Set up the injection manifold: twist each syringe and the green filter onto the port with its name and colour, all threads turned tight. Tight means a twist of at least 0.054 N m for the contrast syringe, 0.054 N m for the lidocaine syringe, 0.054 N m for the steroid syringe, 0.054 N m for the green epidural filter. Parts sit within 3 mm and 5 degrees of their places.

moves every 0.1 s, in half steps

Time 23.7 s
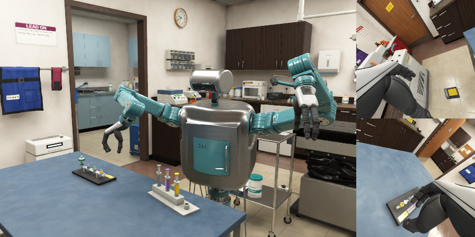C510 R430585545499600500405499531041t515519625i524574625m506575625e432528605 L594542450500600500511500599096t515512623i521394624m504394625e641536513

R602496428499454498500e536480439
R600498430499456498500e538486439
R600498430499456498500e542486439
R600498429499454498500
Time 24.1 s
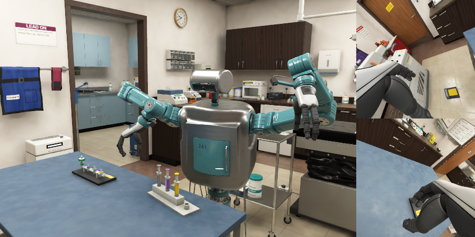C510 R452585531499600500400499499041t515519625i524574625m506575625e440524592 L594542450500600500511500599096t515512623i521394624m504394625e641536513

R602496428499454498500
R602496428500454500500
R602496428498454501500e555496446
R602498428498454499500e554500450
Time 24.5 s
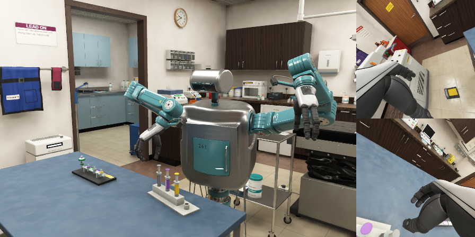C510 R473584515499600500406499466041t515519625i524574625m506575625e451523579 L594542450500600500511500599096t515512623i521394624m504394625e641536513

R600496429499454498500e552510451
R593498433499456498500e546520453
R582502440498462499500e544518460
R560510457498472501500
